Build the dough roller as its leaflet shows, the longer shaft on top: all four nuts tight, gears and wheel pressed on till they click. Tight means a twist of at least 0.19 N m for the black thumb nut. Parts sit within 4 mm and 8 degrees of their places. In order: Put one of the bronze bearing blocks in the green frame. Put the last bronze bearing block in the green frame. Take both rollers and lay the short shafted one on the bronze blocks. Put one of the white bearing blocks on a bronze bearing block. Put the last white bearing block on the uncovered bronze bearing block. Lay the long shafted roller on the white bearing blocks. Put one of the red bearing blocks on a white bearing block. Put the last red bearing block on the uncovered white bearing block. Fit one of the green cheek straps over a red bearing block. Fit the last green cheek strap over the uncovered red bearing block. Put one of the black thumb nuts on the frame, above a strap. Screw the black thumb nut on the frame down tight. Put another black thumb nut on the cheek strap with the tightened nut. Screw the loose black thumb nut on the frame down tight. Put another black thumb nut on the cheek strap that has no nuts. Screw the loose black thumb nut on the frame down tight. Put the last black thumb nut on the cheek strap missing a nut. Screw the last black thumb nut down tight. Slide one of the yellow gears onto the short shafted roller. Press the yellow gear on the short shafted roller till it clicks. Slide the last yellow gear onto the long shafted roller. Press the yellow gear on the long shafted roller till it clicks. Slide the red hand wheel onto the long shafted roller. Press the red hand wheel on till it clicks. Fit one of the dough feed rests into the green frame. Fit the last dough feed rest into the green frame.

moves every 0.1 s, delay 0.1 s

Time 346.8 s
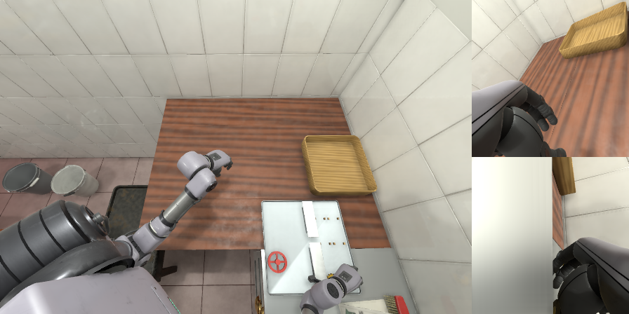C563 R621732225556575465562490578035t514522624i523575626m505570625r489540560l473537555e530656175 L489682330500600500431500427033t515477624i523429626m505429626r489460566l473463559e425654251 E543563

R500499500t502506499i499494499l500501498
R500494500t501507499i499493499
R500483500m500499500r500501499l500501499
R500471500
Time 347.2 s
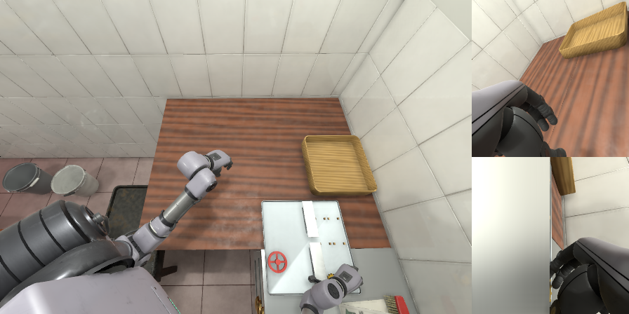C563 R621731225556575465562490578036t515521624i523575625m505569624r488541557l473538552e530656175 L489682330500600500431500427033t515477624i523429626m505429626r489460566l473463559e425654251 E543563

R500459500r500501499l500501500
R501449500t501509499r500501499l500501499
R500447500i499492499m500498499
R500449500t502511498i499491499m500497499
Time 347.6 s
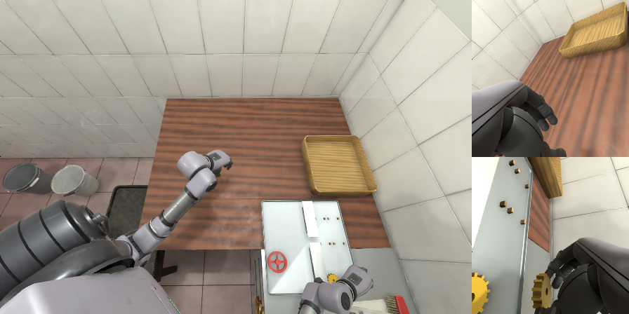C563 R621717225556576465562490578036t514521624i523575625m505569625r488542556l472539552e522656172 L489682330500600500431500427033t515477624i523429626m505429626r489460566l473463559e425654251 E543563

R500455500t502510498
R500469500t502509498i499493499m500498499
R500482500t501508499m500499500
R500493500t501506499i500494499r500500501l500500501
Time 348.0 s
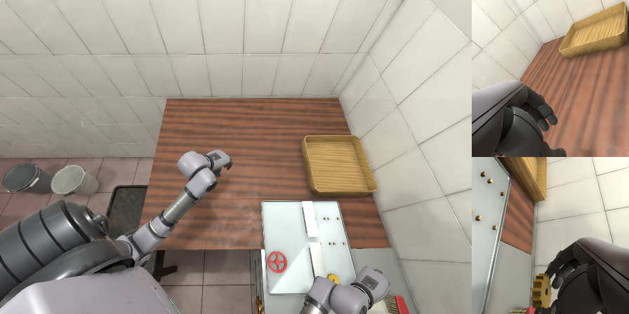C563 R621696225556576465562490578036t514521624i523575626m505569625r488543556l472540551e518656171 L489682330500600500431500427033t515477624i523429626m505429626r489460566l473463559e425654251 E543563

Rt501505499m500500501r500499502l500500502
Ri500495499m500501500l500499502
Rt501505500r500499502l500499502
Rr500500502 B497503500
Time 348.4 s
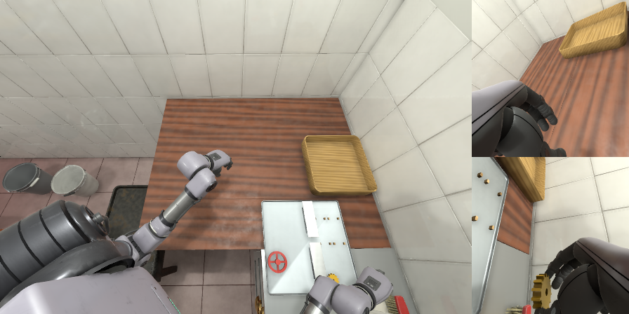C563 R621694225556575465562490578037t514520624i523575626m505569625r488542557l472540552e518656172 L489682330500600500431500427033t515477624i523429626m505429626r489460566l473463559e425654251 E543563

Rm500499500r500500502l500500501 B488512500
R499500500t501507499r500500501 B477522500
Rt501506499 B470529500
Rt501505499 B472527500
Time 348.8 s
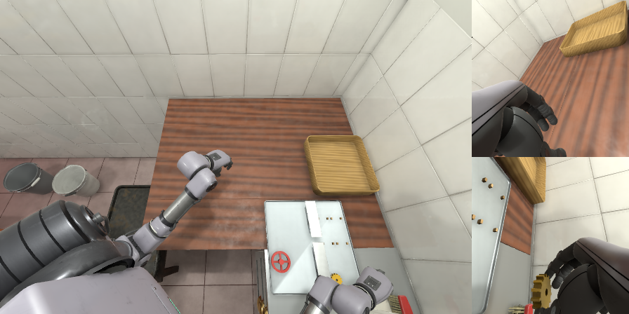C563 R616693222556575465562490578037t514520625i523575625m505569625r488542560l473539554e513655168 L484681326500600500432500427033t515477624i523429626m505429626r489460566l473463559e420654247 E543563

Rl500500501 B482518500
Rm500501500r500500501 B493507498
B498501489
B497501476
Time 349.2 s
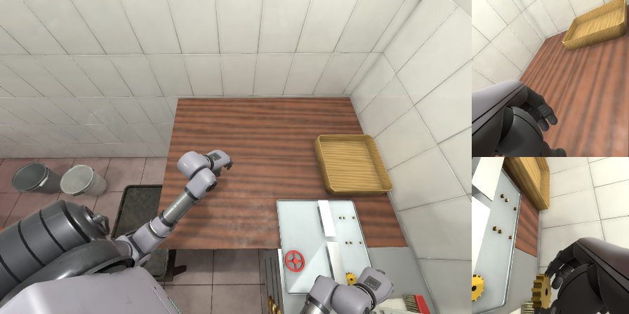C563 R618692223556575465562490577037t514520624i523575625m505569625r488542560l473539554e516654170 L487680328500600500431500428033t515477624i523429626m505429626r489460566l473463559e423652249 E543563

B493504462
B490506449
B488507438
B487508431
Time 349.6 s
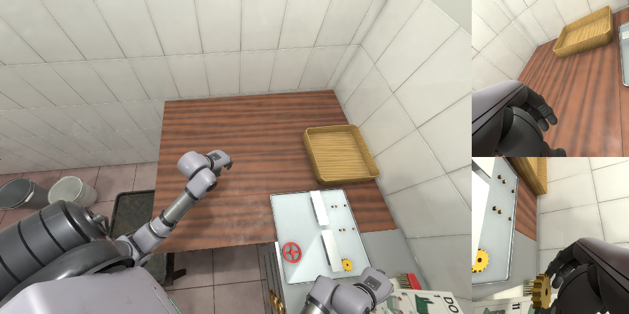C563 R618691212555575464564490576037t514520624i523575625m505570625r488542560l473539555e514653161 L488680320500600500430500429033t515477624i523429626m505429626r489460566l473463559e422652243 E543563

B486509426
B486509426
B486508430
B487508434
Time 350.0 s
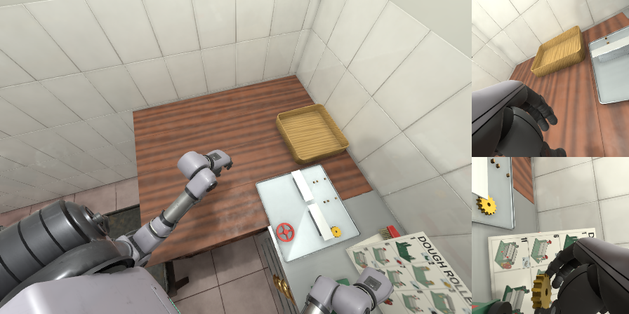C563 R621695225555575465563490577037t514520624i523575625m505570625r488542560l473539555e517657172 L490684331499600500430499428033t515477624i523429626m505429626r489460566l473463559e425656253 E543563

B489507441
B491506452
B493504464
B496502478
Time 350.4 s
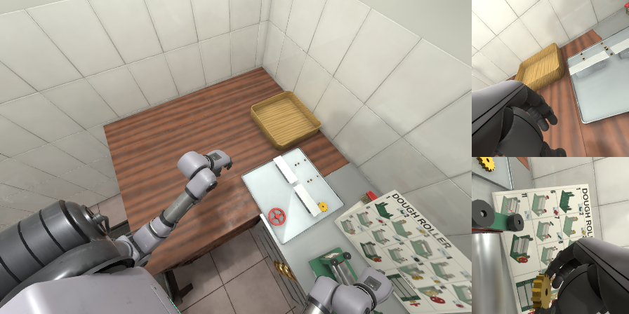C563 R619692220555575465563490577037t514520624i523575625m505570625r488542560l473539555e516654167 L489681326500600500431499428033t515477624i523429626m505429626r489460566l473463559e424653247 E543563

hold
hold
R500500500499500500500
hold
